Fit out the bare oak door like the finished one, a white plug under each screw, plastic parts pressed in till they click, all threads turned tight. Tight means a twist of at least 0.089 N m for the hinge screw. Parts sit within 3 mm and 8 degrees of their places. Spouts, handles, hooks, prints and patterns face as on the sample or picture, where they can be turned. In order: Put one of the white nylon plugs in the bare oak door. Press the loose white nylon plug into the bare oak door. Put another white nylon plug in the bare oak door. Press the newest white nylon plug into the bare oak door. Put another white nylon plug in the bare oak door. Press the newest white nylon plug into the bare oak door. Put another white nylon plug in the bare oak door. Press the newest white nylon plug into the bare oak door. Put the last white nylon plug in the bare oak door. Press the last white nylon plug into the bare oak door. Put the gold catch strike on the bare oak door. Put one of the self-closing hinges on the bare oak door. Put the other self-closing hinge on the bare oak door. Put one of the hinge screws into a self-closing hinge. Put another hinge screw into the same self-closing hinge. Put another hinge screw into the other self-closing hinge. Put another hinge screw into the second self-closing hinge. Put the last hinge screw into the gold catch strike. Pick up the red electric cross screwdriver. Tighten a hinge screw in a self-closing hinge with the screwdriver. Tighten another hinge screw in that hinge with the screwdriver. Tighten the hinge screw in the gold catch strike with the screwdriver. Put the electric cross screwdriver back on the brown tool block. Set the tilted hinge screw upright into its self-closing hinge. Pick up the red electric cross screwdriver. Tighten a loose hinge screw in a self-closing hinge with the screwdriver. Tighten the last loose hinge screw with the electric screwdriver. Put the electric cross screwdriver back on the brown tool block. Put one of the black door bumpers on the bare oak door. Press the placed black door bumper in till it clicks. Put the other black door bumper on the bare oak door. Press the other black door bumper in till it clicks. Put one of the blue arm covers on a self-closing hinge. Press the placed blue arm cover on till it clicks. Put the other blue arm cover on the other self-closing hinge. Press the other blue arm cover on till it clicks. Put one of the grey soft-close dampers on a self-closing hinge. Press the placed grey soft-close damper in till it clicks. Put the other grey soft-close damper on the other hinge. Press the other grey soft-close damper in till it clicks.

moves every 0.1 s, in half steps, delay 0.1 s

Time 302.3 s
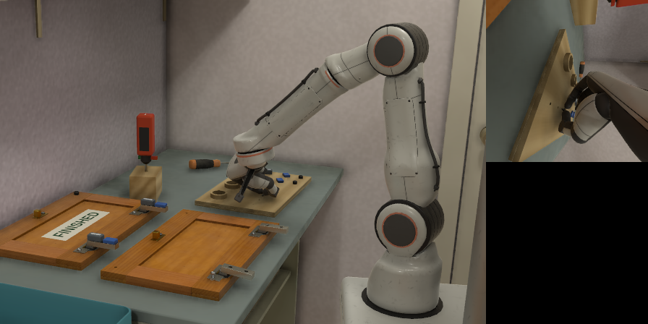C516 R519645695557563553432500573000t524550655i527580657m509562598r486559587l470557579e576538595

Rm500499504r499500503l500500502
Rm500500503r500500503l500500502
Rm500501503r500500502l500500502
Rl501500502
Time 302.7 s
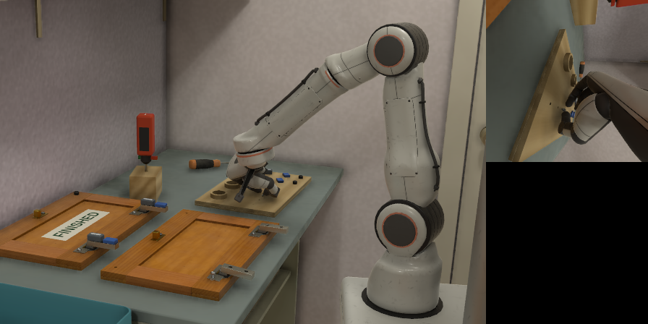C516 R519645695557563553432500573003t524548655i526585657m509561603r486557592l469557582e576538595

Rl501499502
hold
hold
R502492500t500499500i499501500
R502484500
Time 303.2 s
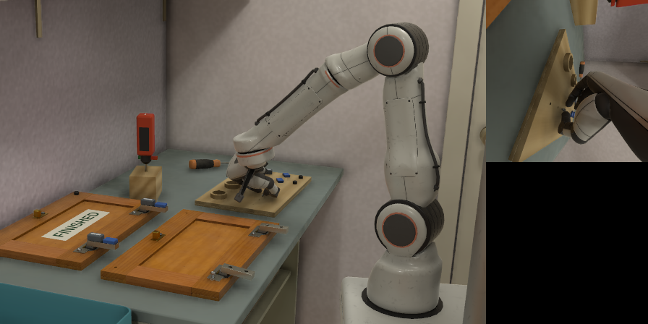C516 R519645695557563553432500573004t524548655i526585657m509562606r486557594l470556584e576538595

R500482500498500502500
R500488500494500503500
R504492502485498507500
R504494504473496514500
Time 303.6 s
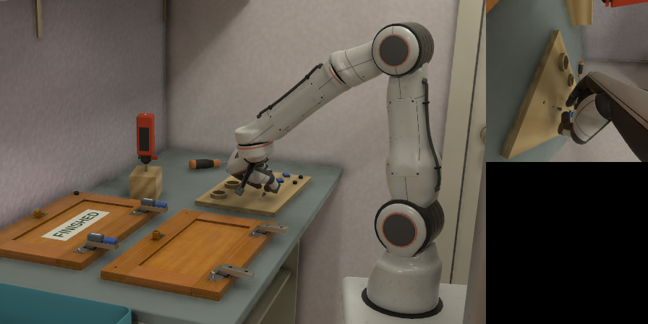C516 R519643695556565551432502573005t524548655i525586657m509562606r486557594l470556584e578537593

R504492504469494519500
R502492504471494518500
R504494504471494518500
R503494506471494518500
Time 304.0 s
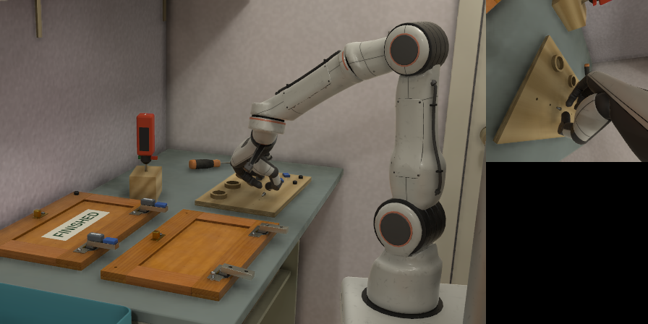C516 R519643695547579539429508570005t524548655i525586657m509562606r486557594l470556584e584537590

R503494506474494520500
R504496504476496520500
R504496504475496518500
R504498504473494518500
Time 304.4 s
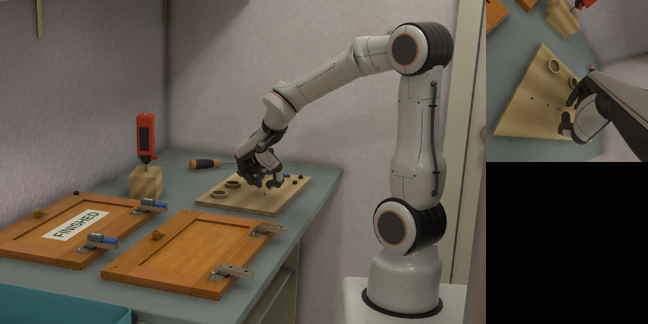C516 R519643695532592522424512563005t524548655i525586657m509562606r486557594l470556584e585537590

R504498504472492520500
R504498506472492522500
R503500506472492522500
R504502504466490527500
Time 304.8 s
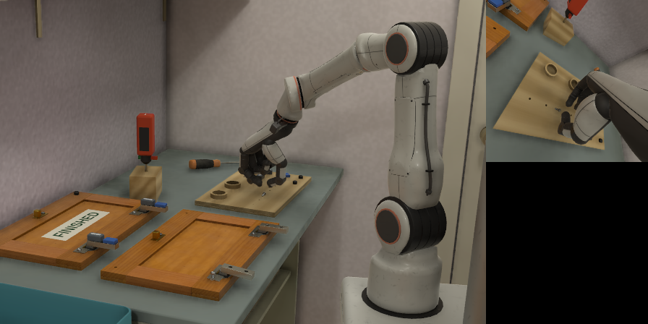C516 R519642695517598504418512556005t524548655i525586657m509562606r486557594l470556584e584537593

R506502505459488534500
R507502507455488540500
R507504507455488540500
R504504506461488535500
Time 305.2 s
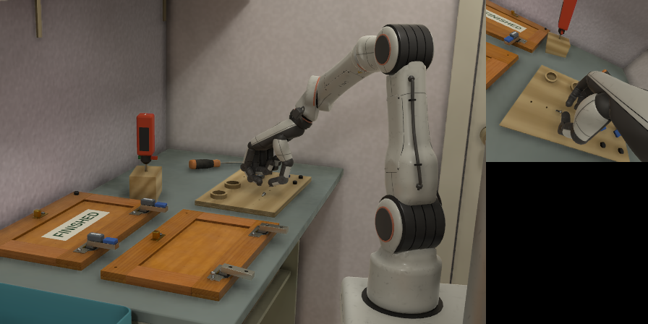C516 R518642695497598481412507547005t524548655i525586657m509562606r486557594l470556584e581539606

R504504504470492529500
R502510500481496518500
R502516498491498509500
R500512496
